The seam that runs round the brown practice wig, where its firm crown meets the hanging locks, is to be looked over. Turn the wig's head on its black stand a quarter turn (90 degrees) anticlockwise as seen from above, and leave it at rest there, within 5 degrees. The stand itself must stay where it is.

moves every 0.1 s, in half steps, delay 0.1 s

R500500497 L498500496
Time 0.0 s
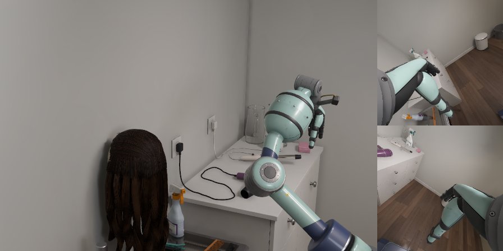C516 R686617584500600501543500590096t515488623i521606624m504606625r487607622e738601517 L603618624500600500457500410096t515512623i521394624m504394625r487393622e550622552

L484498494503498500500
L464496491503492500500
L446494488506488500500
L436492484507486501500
L427492482508486500500
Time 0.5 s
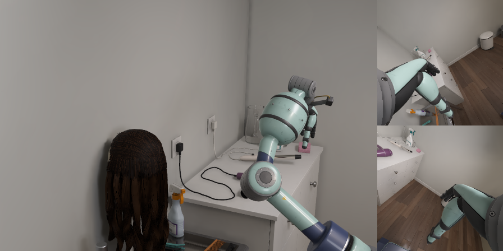C516 R686617584500600500543500590096t515488623i521606624m504606625r487607622e738601517 L595617623500600503462503407096t515512623i521394624m504394625r487393622e548624550

R498498496 L423492483508484500500
L416492482510484501500
L412492481510482504500
L406492478510480501500
L402492480510480501500
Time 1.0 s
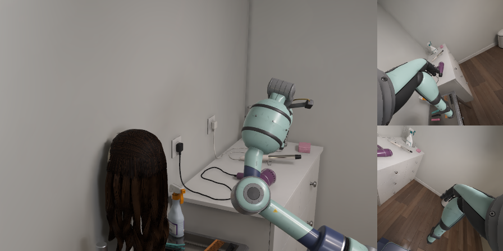C516 R686617584500600500543500590096t515488623i521606624m504606625r487607622e738601517 L573616619498599511477510403096t515512623i521394624m504394625r487393622e540633546

L399492480511480502500
L397490479511478502500
L393492477511478502500
L391492476511476502500e492508479
L390492477511476502500e493506475
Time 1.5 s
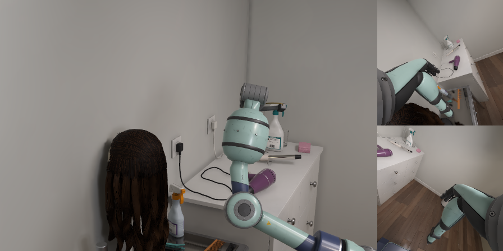C516 R686617584500600501543500590096t515488623i521606624m504606625r487607622e738601517 L546614615495598521495521402096t515512623i521394624m504394625r487393622e535642542

L389490476514476502500e494506483
L390492477514478502500
L392494479511478502500
L393494480511476502500
L394492479511476502500
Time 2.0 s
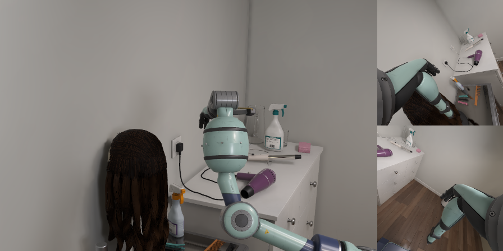C516 R686617584500600501543500590096t515488623i521606624m504606625r487607622e738601517 L517612610489595530515531406096t515512623i521394624m504394625r487393622e533645536

L397494479511478502500
L399494480511478502500
L400494481511478502500
L406494481511480502500
L413494482511482502500
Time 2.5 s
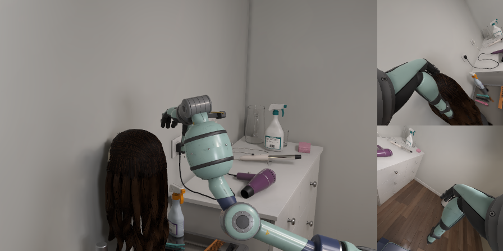C516 R686617584500600501543500590096t515488623i521606624m504606625r487607622e738601517 L490610606481591536533540415096t515512623i521394624m504394625r487393622e533645533

L417494483511482502500
L422496485510482501500
L429496486509484502500
L436496487507486501500
L442496490507488501500
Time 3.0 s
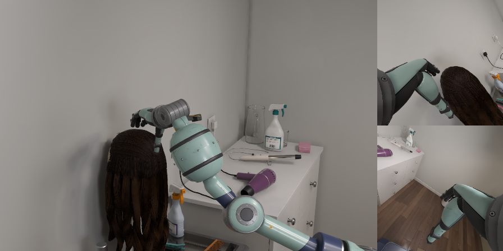C516 R686617584500600501543500590096t515488623i521606624m504606625r487607622e738601517 L470609602475588541544548424096t515512623i521394624m504394625r487393622e535640533

L459496492504492501500
L480496495
hold
L497498497
hold
hold
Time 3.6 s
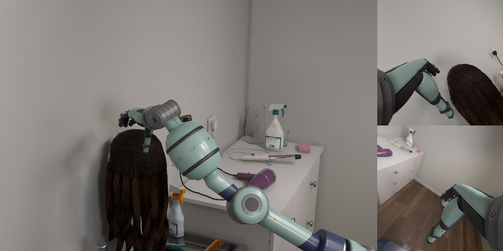C516 R686617584500600501543500590096t515488623i521606624m504606625r487607622e738601517 L463609601472587542548550428096t515512623i521394624m504394625r487393622e537635535

hold
L497496497
L496496496
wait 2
L496500499
L496510502
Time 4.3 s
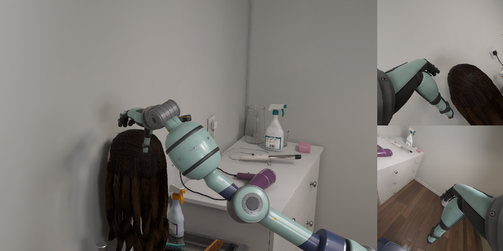C516 R686617584500600501543500590096t515488623i521606624m504606625r487607622e738601517 L463609601472587542548550428096t515512623i521394624m504394625r487393622e538634535

L496522504500498500500
L498536509
L498546514
L499552518
L504550520
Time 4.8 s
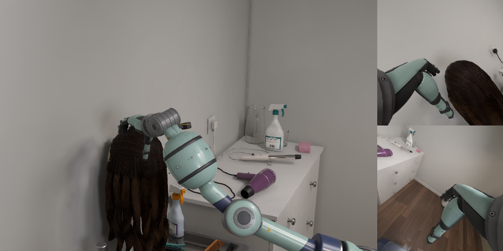C516 R686617584500600501543500590096t515488623i521606624m504606625r487607622e738601517 L463616603472587541548550428096t515512623i521394624m504394625r487393622e533645534

L505538518
L505526513
L503512506
hold
hold
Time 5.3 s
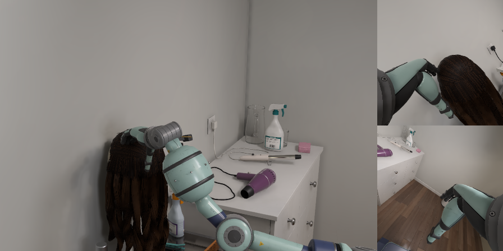C516 R686617584500600500543500590096t515488623i521606624m504606625r487607622e738601517 L464625608472586542548550428096t515512623i521394624m504394625r487393622e530657538

hold
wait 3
L500502497
Li501500500
hold
hold
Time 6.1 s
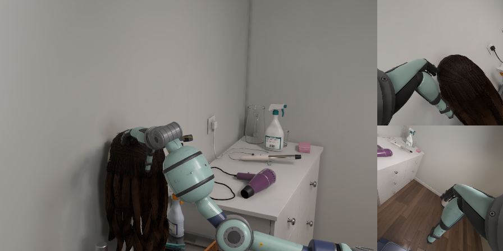C516 R686617584500600501543500590096t515488623i521606624m504606625r487607622e738601517 L464625608472586542548550428096t515512623i521393624m504394625r487393622e530657538

hold
L499502499
L503504500500496500500i501502501
L514504502500492500500
L527504509500488500500
L536502514499482499500
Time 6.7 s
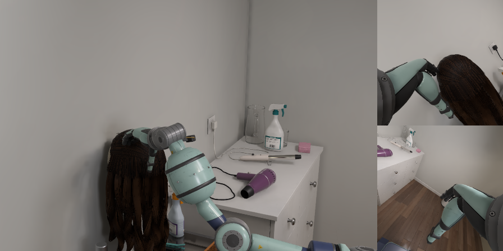C516 R686617584500600501543500590096t515488623i521606624m504606625r487607622e738601517 L466626608470586541551551431096t515512623i521392623m504394625r487393622e529660539

L543502521499478499500i501504501
L548504528499474499500
L548506536499472499500
L547506543499470499500i502504502
L543506551497470497500i503505502
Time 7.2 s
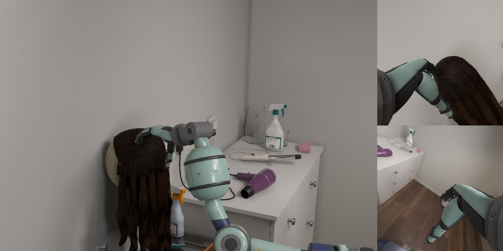C516 R686617584500600501543500590096t515488623i521606624m504606625r487607622e738601517 L477625614461586534566551445096t515512623i520393623m504394625r487393622e529666542

L538506557496470499500
L529506551500470497500
L510494528512470490500i502504501
L500496524512472490500i501503501
L506510541503474497500i499499500
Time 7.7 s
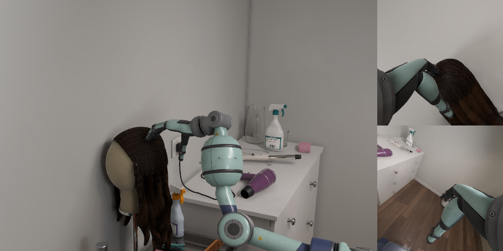C516 R686617585500600500543500590096t515488623i521606624m504606625r487607622e738601517 L484624625457586526580550466096t515512623i523398625m504394625r487393622e533663556

L518530566489478503500
L514528567486482506500i499496499
L505520548490488502500i500498499
L498514520
L495514506498502496500i500498499m503502501
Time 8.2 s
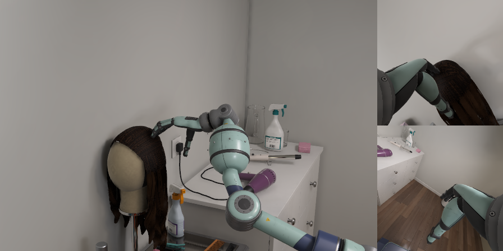C516 R687617584499600501543500590096t515488623i521606624m504606625r487607622e738601517 L487626636450586514583552478096t515512623i521396625m500392624r487393622e537649557

Li500497499m504503502
Li500497499m504503502
hold
Lm505503502
Lm505503502
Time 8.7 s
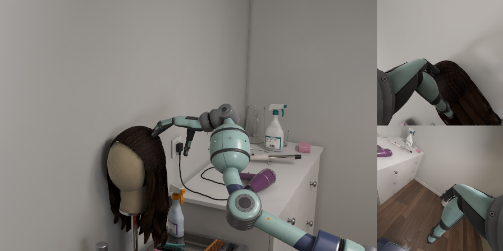C516 R687617584500600501543500590096t515488623i521606624m504606625r487607622e738601517 L488626637450585514582552478096t515512623i521395625m502393625r487393622e537649557

hold
Lm504503501
Lm504503501
hold
hold
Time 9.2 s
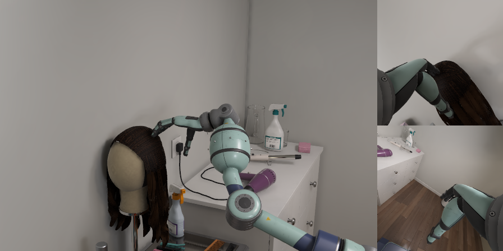C516 R687617584500600501543500590096t515488623i521606624m504606625r487607622e738601517 L488625637450585514582552478096t515512623i521395625m504393625r487393622e537649557

hold
hold
hold
hold
hold
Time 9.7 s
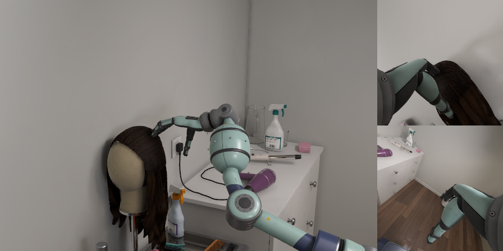C516 R687617584500600501543500590096t515488623i521606624m504606625r487607622e738601517 L488625637450585514582552478096t515512623i521395625m504393625r487393622e537649557

Lm503504501
hold
hold
hold
hold
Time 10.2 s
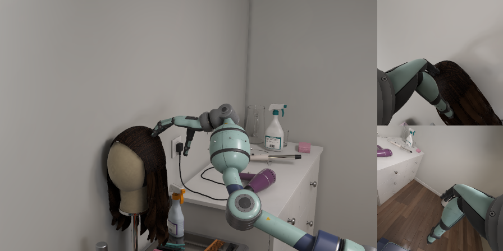C516 R687617584500600501543500590096t515488623i521606624m504606625r487607622e738601517 L487625637450585514582552478096t515512623i521395625m504393625r487393622e537649557

hold
hold
hold
hold
hold
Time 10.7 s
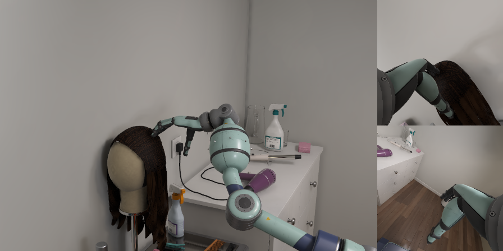C516 R687617584500600501543500590096t515488623i521606624m504606625r487607622e738601517 L487625637450585514582552478096t515512623i521395625m504393625r487393622e537649557

hold
hold
hold
hold
hold
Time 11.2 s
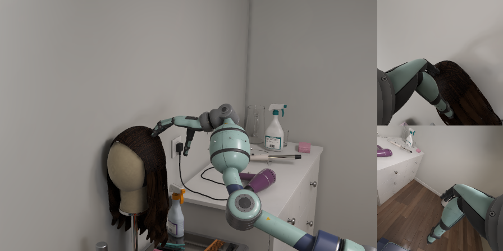C516 R687617584500600501543500590096t515488623i521606624m504606625r487607622e738601517 L487625637450585514582552478096t515512623i521395625m504393625r487393622e537649557

hold
hold
hold
hold
hold
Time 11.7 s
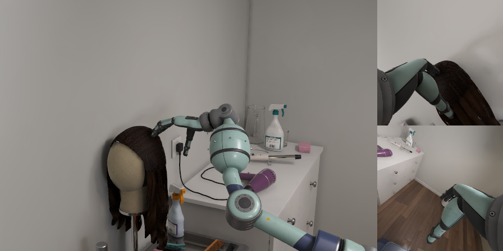C516 R687617584500600501543500590096t515488623i521606624m504606625r487607622e738601517 L487625637450585514582552478096t515512623i521395625m504393625r487393622e537649557

hold
hold
hold
hold
hold
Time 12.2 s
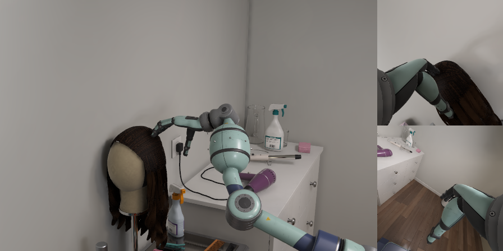C516 R687617584500600501543500590096t515488623i521606624m504606625r487607622e738601517 L487625637450585514582552478096t515512623i521395625m504393625r487393622e537649557

Lm502505502
hold
hold
hold
hold
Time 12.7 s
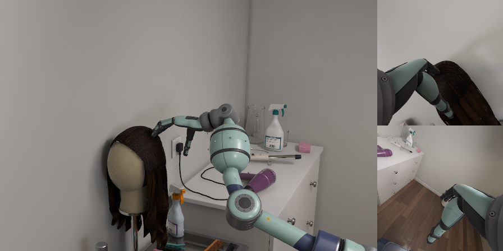C516 R687617584500600501543500590096t515488623i521606624m504606625r487607622e738601517 L488625637450585514582552478096t515512623i521395625m504393625r487393622e537649557

L507504498
L525490493
L549476480
L572466460m499497499
L586466446m498496498
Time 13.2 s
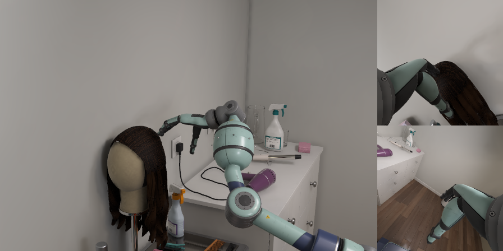C516 R686617585500600500543500590096t515488623i521606624m504606625r487607622e738601517 L495623635451586514583550477096t515512623i521395625m506398627r487393622e538646556

L588474443
L583484446
L576488448e508468483
L563490455e511446464
L547492461e515438460
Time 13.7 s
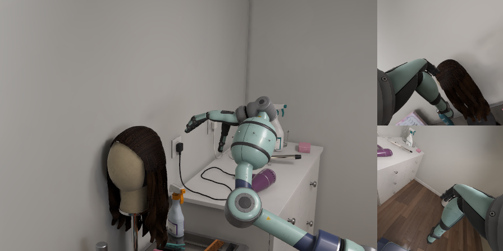C516 R686617584500600500543500590096t515488623i521606624m504606625r487607622e738601517 L517617623451586514583551476096t515512623i521395625m504394625r487393622e537644551

L523496475e515456478
Le511478500
hold
hold
L498500496
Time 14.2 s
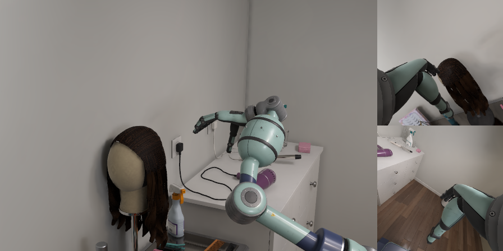C516 R686617584500600500543500590096t515488623i521606624m504606625r487607622e738601517 L521616619452586514583550476096t515512623i521395625m504394625r487393622e538637543

hold
hold
hold
hold
hold
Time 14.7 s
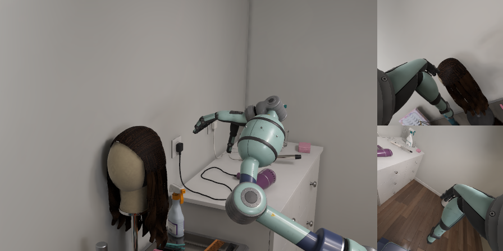C516 R686617584500600501543500590096t515488623i521606624m504606625r487607622e738601517 L521616619452587514583550476096t515512623i521395625m504394625r487393622e538637543

hold
hold
hold
hold
hold
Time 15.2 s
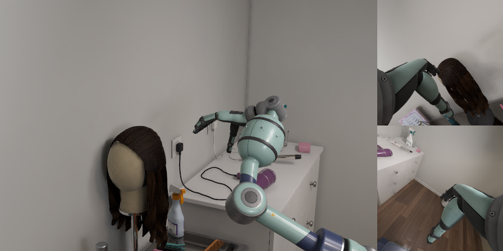C516 R686617584500600501543500590096t515488623i521606624m504606625r487607622e738601517 L522616619452587514583550476096t515512623i521395625m504394625r487393622e538637543

hold
hold
hold
hold
hold
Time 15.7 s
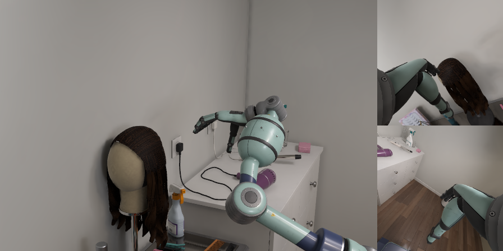C516 R686617584500600501543500590096t515488623i521606624m504606625r487607622e738601517 L522616619452587514583550476096t515512623i521395625m504394625r487393622e538637543

done
